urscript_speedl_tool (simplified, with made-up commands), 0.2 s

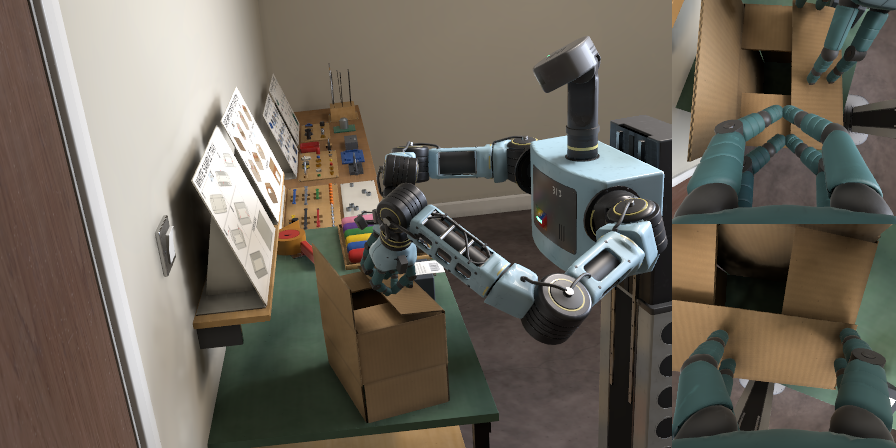R 33 720 1509, -22 97 -10, -44 -1 90, 112, tips 18 -66 131, 19 67 131, -19 67 130, -19 -66 131. L 29 670 1355, -16 87 47, 95 0 32, 0, tips 19 5 130, 19 -8 131, -19 -5 130, -19 8 130. Base. Camera 1756, -4 37 93, 99 11 0

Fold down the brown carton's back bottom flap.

right: speedl(in_tool([0.000, 0.000, 0.000, 0.01, 0.00, 0.00]), a=5)
right: rq_move(0)
right: set_thumb([0.000, 0.000, 0.000])
right: set_index([0.000, 0.000, 0.000])
right: set_middle([0.000, 0.000, 0.000])
right: set_ring([0.000, 0.000, 0.000])
left: speedl(in_tool([0.081, -0.125, -0.136, 0.00, 0.00, 0.00]), a=5)
left: rq_move(254)
left: set_thumb([0.000, 0.000, 0.000])
left: set_index([0.000, 0.000, 0.000])
left: set_middle([0.000, 0.000, 0.000])
left: set_ring([0.000, 0.000, 0.000])
set_base([0.000, 0.000, 0.00])
